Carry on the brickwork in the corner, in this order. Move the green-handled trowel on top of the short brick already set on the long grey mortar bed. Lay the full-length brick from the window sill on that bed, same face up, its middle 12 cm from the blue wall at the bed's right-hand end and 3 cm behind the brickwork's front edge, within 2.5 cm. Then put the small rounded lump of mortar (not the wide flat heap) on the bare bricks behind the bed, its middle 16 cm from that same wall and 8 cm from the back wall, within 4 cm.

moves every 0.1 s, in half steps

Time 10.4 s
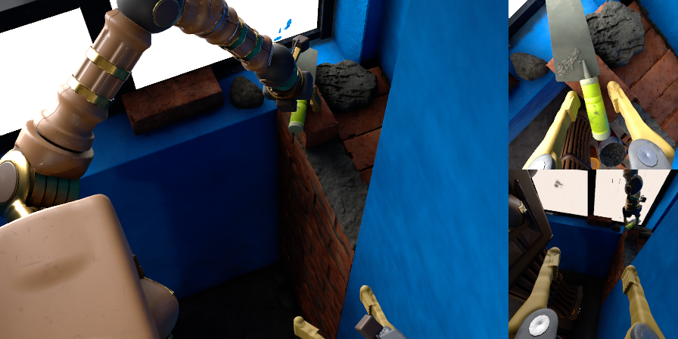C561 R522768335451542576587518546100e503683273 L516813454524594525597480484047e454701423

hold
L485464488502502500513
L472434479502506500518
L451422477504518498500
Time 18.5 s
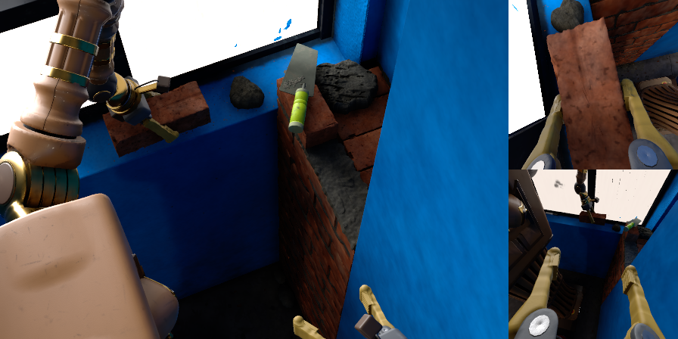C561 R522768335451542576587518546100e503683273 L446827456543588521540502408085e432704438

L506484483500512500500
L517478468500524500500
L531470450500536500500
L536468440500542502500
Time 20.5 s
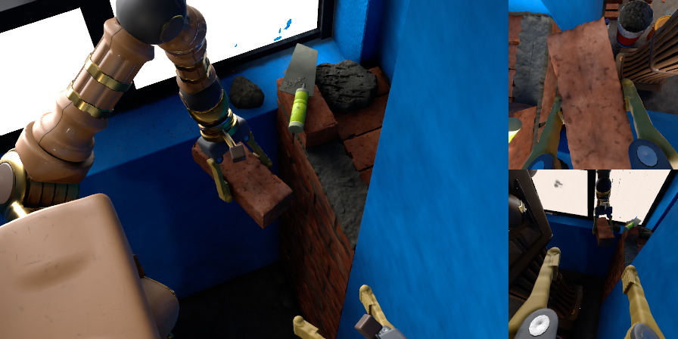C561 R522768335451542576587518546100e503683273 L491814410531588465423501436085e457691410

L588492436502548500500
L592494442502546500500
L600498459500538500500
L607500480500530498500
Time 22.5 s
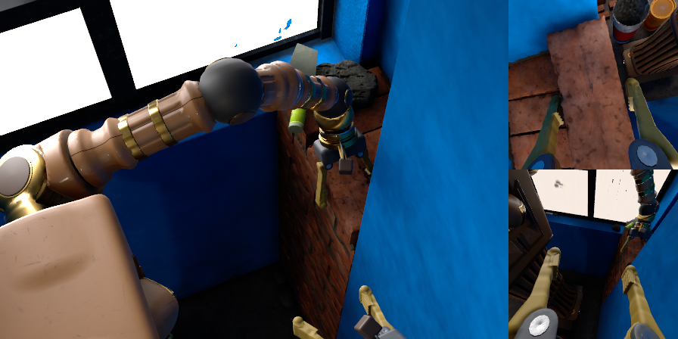C561 R522768335451542576587518546100e503683273 L538825409518588457407502464098e482721397

hold
hold
hold
L489468513
L481438528500498500500
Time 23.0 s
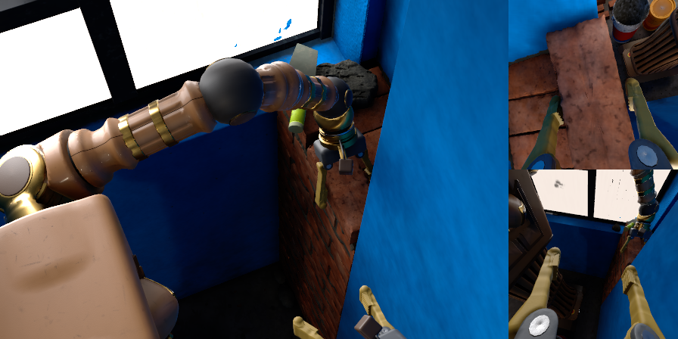C561 R522768335451542576587518546100e503683273 L538824409518589457407502464098e482720397

L465408548500492500500
L448404554500484500500e476458517
L428418556498472500500e470452517
L411438554498464500500e468454518
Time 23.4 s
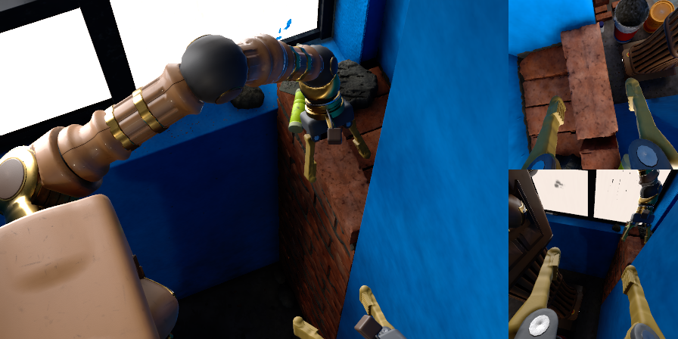C561 R522768335451542576587518546100e503683273 L531810418522589459410502456098e476708399

L401456549498456500500
L398464547500454500500
L398468545500452500500
L398468545500454502500
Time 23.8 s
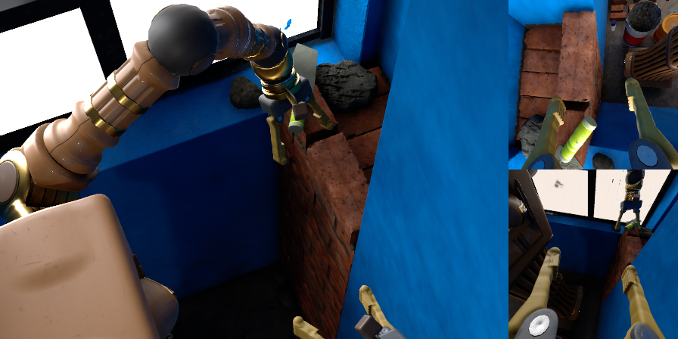C561 R522768335451542576587518546100e503683273 L515803426532588466424502435098e466696402

L400470545498454502500
L403474549498454502500
L407484554498452500500e477492525
L414496562500452502500e485504530
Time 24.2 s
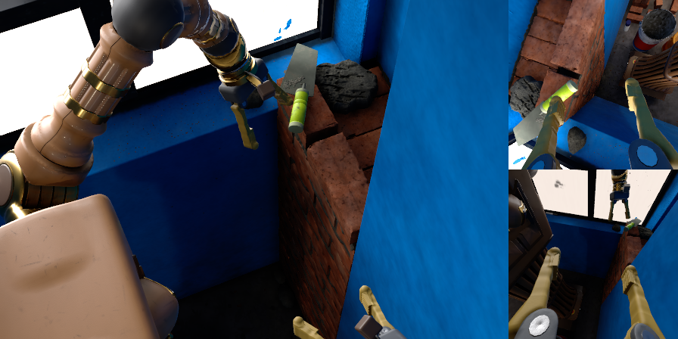C561 R522768335451542576587518546100e503683273 L499799434540588474445501417098e455688406

L427514570500452502500e494522541
L438530579500454502500e500536552
L451550590500454500500e509556565
L460564597500454500500e516572571
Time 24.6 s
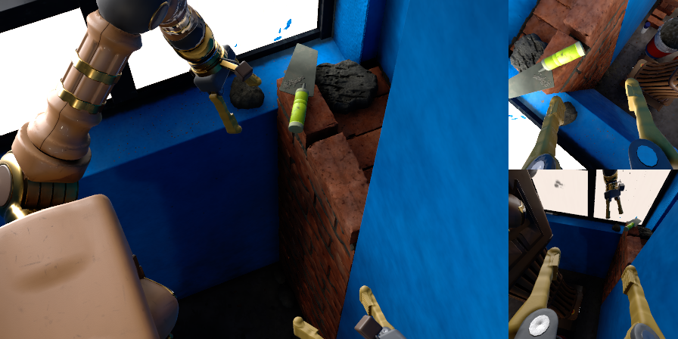C561 R522768334451542576587518546100e503683273 L488803447545588486470500405098e450689414

L469578602500454500500e522586574
L473582605502454500500
L475584605502454500500
L477582601502454500500
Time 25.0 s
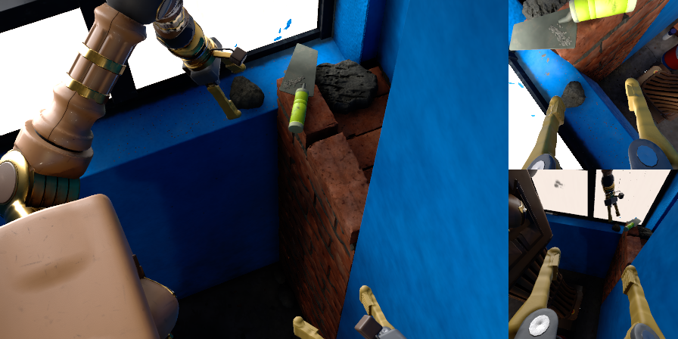C561 R522768335451542576587518546100e503683273 L484816465547588498496499400098e450701427

L479570587502460500500
L483554566502470500500
L488532540502482500500
hold
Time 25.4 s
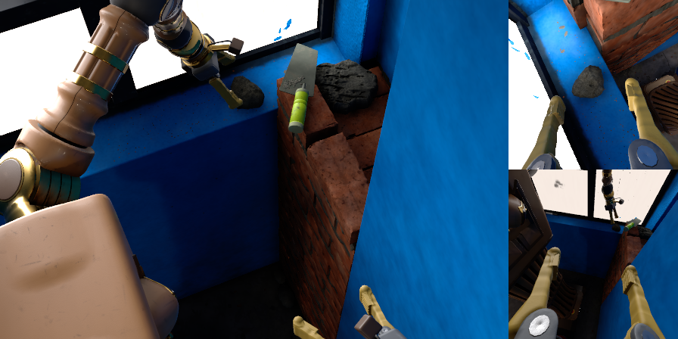C561 R522768335451542576587518546100e503683273 L482827478546588507515499401098e449712435

hold
hold
hold
L507522507e538546496
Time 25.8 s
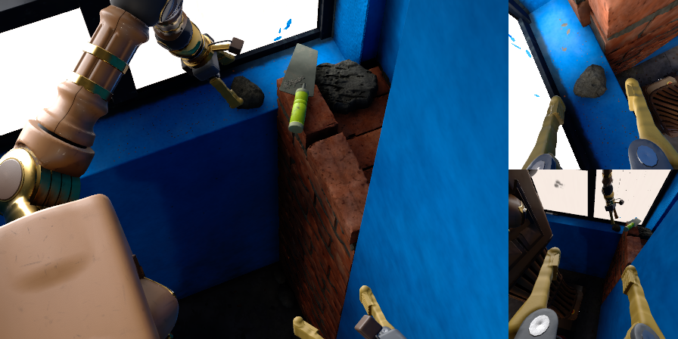C561 R522768335451542576587518546100e503683273 L482827478546588508516500401098e449712435

L518544516
L526562519
L528562515
L523554510
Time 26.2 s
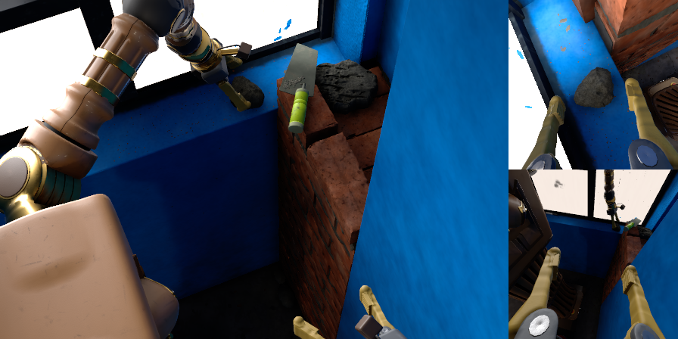C561 R522768335451542576587518546100e503683273 L486836481546588507516500401098e452722437

L518544502
L510528499
L504512498
hold
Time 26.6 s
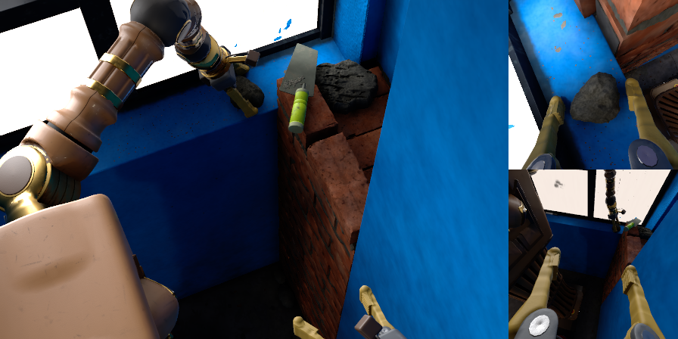C561 R522768335451542576587518546100e503683273 L489842482546588507516500401098e454728438

hold
hold
hold
L494498499500500500460
L494498499500500500460
